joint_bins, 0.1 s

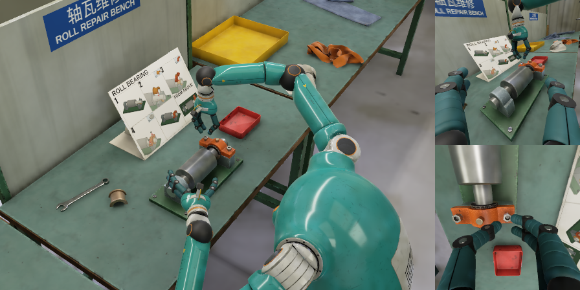R joints -50 140 79 76 -68 87 -144, 551 -337 141, 1 0 -100, 99 -16 1, 15, tips 0 -19 145, 12 13 146, -12 14 146. L joints 56 50 -29 138 37 -37 104, 458 -25 195, 50 -87 -7, -85 -47 -23, 126, tips 0 75 145, 12 -74 147, -12 -74 147. Torso joints 392. Base. Camera -19 957 1258, 28 -71 -65, -92 -39 2

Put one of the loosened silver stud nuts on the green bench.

128 128 128 128 128 128 128 38 128 128 128 128 128 128 128 128 128 128 128 128 128 128 128 128 255 128 128 128 128 128 128 128 128 128 128 128 128 128
